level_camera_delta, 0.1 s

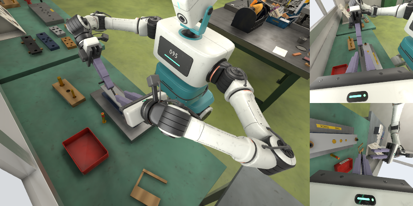R -118 447 445, 54 50 -68, 31 -87 -39, 5. L -59 426 376, -54 50 68, 78 0 62, 23. Base. Camera 647, 9 76 64, 99 -12 0

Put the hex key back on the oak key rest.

R500500500500500500495 L487513516500500500500 B500500500
